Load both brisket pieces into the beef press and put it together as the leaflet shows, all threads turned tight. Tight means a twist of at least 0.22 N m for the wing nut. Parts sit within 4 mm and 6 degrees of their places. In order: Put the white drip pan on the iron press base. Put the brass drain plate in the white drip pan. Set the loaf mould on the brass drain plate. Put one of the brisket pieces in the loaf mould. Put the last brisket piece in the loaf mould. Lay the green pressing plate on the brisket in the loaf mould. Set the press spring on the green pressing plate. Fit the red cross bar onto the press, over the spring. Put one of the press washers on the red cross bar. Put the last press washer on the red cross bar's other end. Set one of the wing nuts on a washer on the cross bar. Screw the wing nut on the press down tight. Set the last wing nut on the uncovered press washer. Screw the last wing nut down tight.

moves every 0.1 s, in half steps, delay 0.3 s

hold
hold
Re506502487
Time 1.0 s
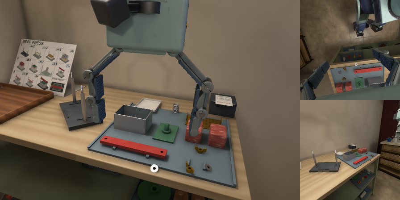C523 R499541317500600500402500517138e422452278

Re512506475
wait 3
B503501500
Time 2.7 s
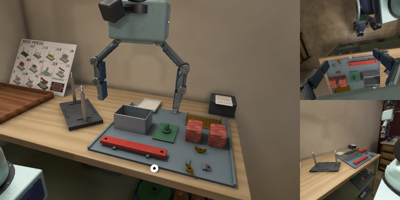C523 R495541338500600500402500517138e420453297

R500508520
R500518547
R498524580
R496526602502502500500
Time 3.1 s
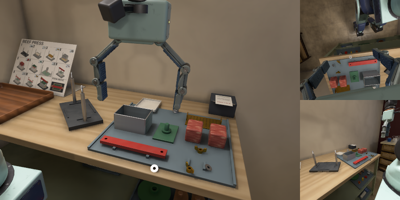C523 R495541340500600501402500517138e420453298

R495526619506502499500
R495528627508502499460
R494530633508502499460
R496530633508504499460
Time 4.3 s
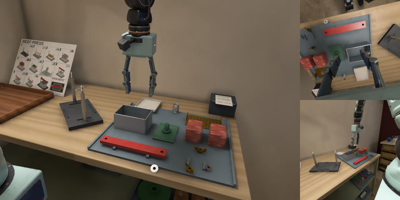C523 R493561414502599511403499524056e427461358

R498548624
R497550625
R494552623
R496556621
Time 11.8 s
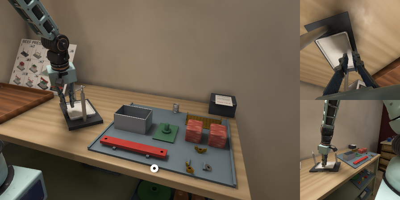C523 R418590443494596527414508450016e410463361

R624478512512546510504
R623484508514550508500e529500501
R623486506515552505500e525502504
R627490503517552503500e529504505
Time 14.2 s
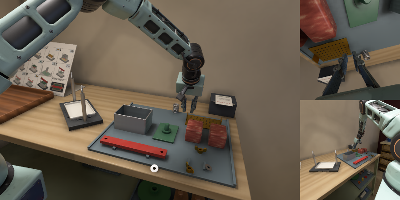C523 R544590439515587548405500530020e465487371

R500540502
R502532500
R500518500
hold
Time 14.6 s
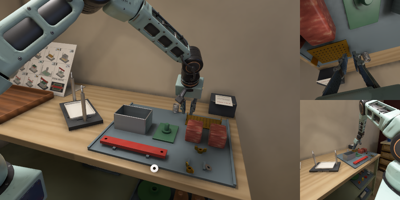C523 R544595439515587548405500530020e467490372

hold
R500500500500500500480
hold
hold
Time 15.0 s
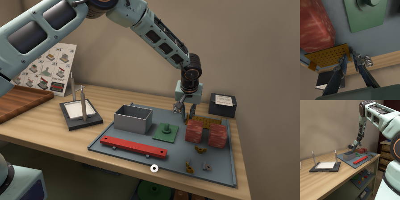C523 R544598439515587548405500530020e468491372

hold
hold
hold
hold
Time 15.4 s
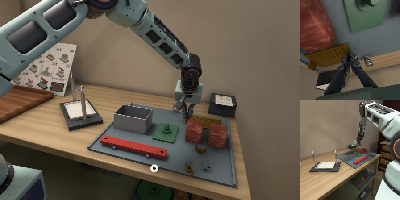C523 R544599439515587548405500530003e468491372

hold
R496478499
R489456498500496500500
R464430501500482498500
R435416500499466496500
R409420503499448496500e464448470
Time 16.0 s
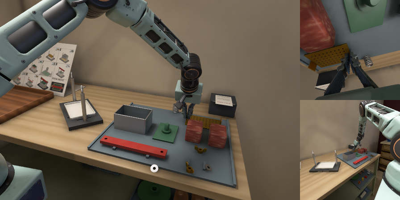C523 R543596439514587548404499530003e467489371

R399432504500436498500e473460474
R398448507500430498500
R399456506502426498500
R406466507502428498500
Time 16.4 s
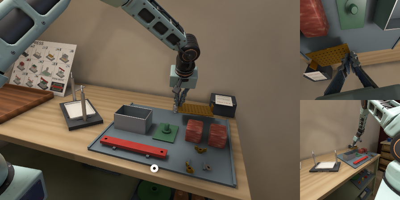C523 R528580439500587550400500500003e460478365

R406472511502426498500
R408480511502426498500
R408486511502426500500
R410492508504428499500
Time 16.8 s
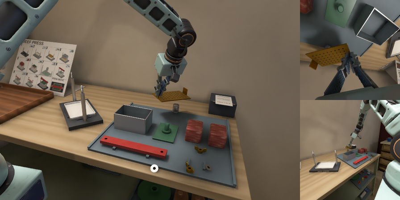C523 R507572440475587543414501448003e459476363

R408496509504428499500
R406500507504428499500e484518533
R408504507504430499500
R401514504502428502500
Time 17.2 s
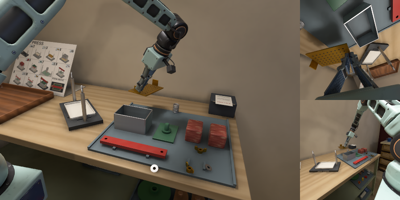C523 R487570442456587523456502410003e459480368

R396520501502428502500
R393532495504434501500
R388542488504438501500
R397552482502452502500
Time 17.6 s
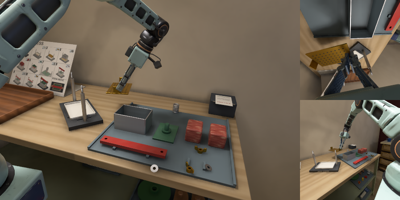C523 R466572443450586497509502400003e453484377

R413556481503470504500
R444548484503486504500
R467536488e487498504
R487518494
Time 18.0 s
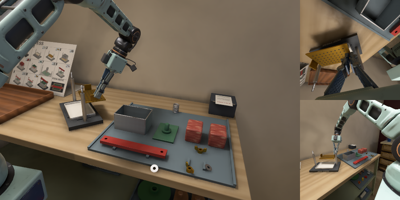C523 R442583440455587478549503413003e445485382

hold
hold
hold
hold
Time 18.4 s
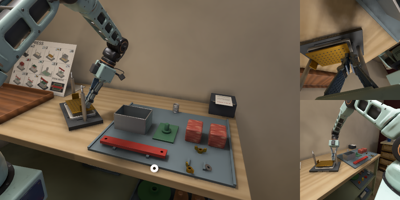C523 R436589438455586477552504415003e443485382

R499504494502502502500
R497510486505504503500
R498516488503504504500
R499518496502502502500
R500518500
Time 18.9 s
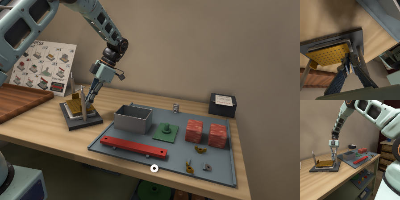C523 R436590437455586478551504414003e443484381

R500512498
hold
hold
R500500500500500500510
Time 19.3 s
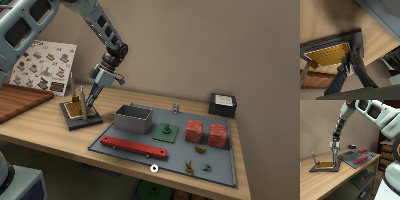C523 R435594436454586479550505414003e444485382

R500500500500500500507
hold
hold
hold
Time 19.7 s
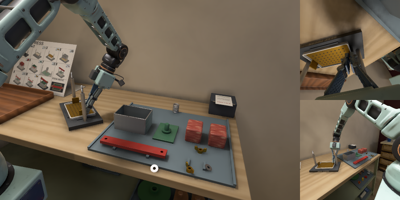C523 R435595436455587479550505414013e444485382

hold
R500484502
R505466503500502500500
R523452512503510495500
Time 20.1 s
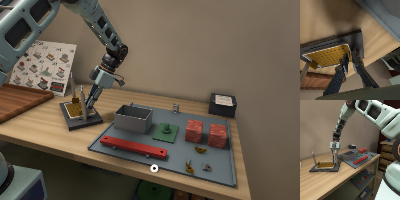C523 R435595436454586479550505414013e444485382

R544448520504520489540
R574450513506534479540
R593460499507546470540
R598468482506554466540
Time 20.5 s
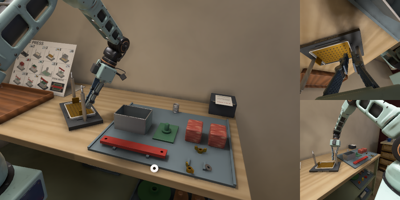C523 R440585439456589484543505410013e443481378

R594480470502556465540
R597488462497556464540e463464466
R600494457495554464540
R597502462493546471533
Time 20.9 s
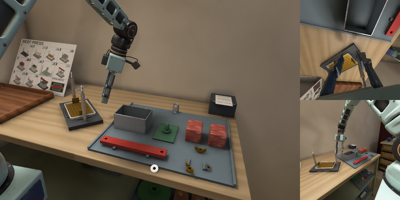C523 R464578435479598502501502400068e440470367

R588510468492532479500
R564520474494518487500
R535522479
R514514489500500498500
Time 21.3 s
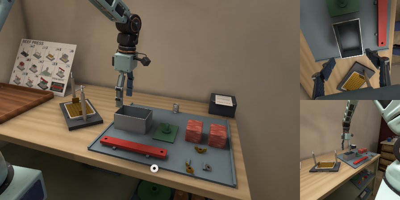C523 R482579428497600501473500404108e436468365

hold
hold
hold
R500514498
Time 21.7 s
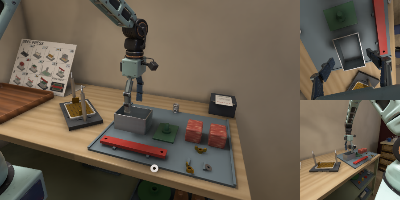C523 R487582425500600500470500405108e438469366

R498528498
R498536500
R498536500
R500532500
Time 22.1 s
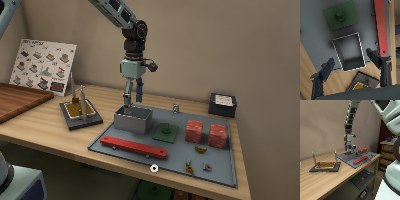C523 R486586425500600500470500405108e438469367

R500524500
hold
R500502500
R500500500500498500476
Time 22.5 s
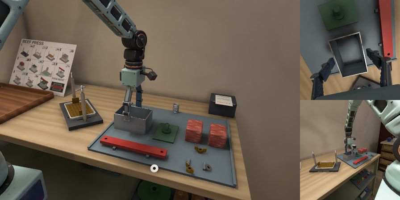C523 R486592425500600500470500404108e440472370

hold
R500500500500500500500
hold
hold
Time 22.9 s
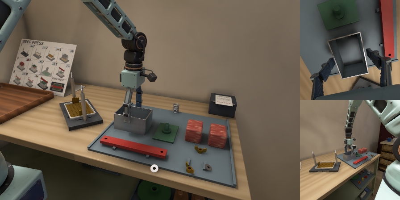C523 R486592425500600500471500404102e440472370

hold
R500500500500500500492
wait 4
R498482500
R491462504
R467446520
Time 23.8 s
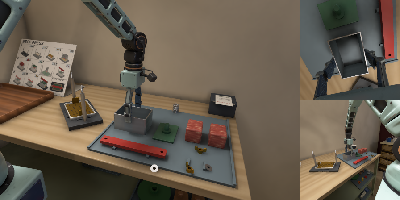C523 R486592425500600500471500404092e440472370

R440446538
R421456559500502498500
R414468573500508500500e455506520
R413478579500522500500
